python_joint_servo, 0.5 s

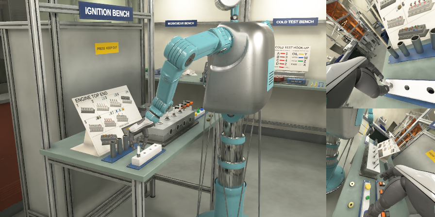R joints 52 110 -75 122 127 -42 -69, 268 -400 263, -1 0 -100, 51 86 0, 96, tips 15 -12 123, 24 104 125, 6 106 125. L joints 59 87 -116 117 2 -52 123, 285 485 83, 0 0 -100, -77 -64 0, 12, tips 15 -28 124, 15 -66 125, 6 -43 74. Torso joints 450. Base. Camera -393 1513 572, 46 -85 -25, -88 -48 0
right.servo_j([0.908, 1.913, -1.315, 2.134, 2.222, -0.741, -1.208])
right.gripper.move(0.096)
right.move_thumb(0.015, -0.012, 0.123)
right.move_index(0.024, 0.104, 0.125)
right.move_middle(0.006, 0.106, 0.125)
left.servo_j([1.038, 1.522, -2.018, 2.038, 0.036, -0.908, 2.145])
left.gripper.move(0.012)
left.move_thumb(0.015, -0.028, 0.124)
left.move_index(0.015, -0.066, 0.125)
left.move_middle(0.006, -0.043, 0.074)
torso.move(0.450)
base.move(0.000, 0.000, 0.000)

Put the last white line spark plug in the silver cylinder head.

right.gripper.move(0.064)
right.move_thumb(0.015, 0.003, 0.125)
right.move_index(0.024, 0.080, 0.126)
right.move_middle(0.006, 0.083, 0.125)
left.servo_j([1.038, 1.523, -2.018, 2.038, 0.037, -0.909, 2.144])
left.gripper.move(0.001)
left.move_thumb(0.016, -0.034, 0.124)
left.move_index(0.017, -0.056, 0.125)
left.move_middle(0.006, -0.044, 0.073)
